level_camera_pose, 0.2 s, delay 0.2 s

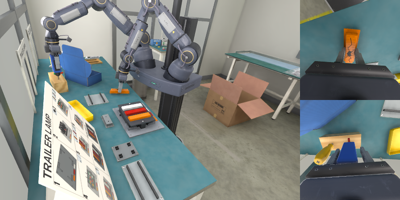R -522 362 952, -1 100 -1, 61 -1 -79, 65. L -149 500 974, -17 98 -3, 16 0 -99, 29. Base. Camera 525, 5 50 87, 99 -10 0
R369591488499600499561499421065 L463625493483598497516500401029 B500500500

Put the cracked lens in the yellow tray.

R369586488499600499561500421075 L462620493483598497516500401023
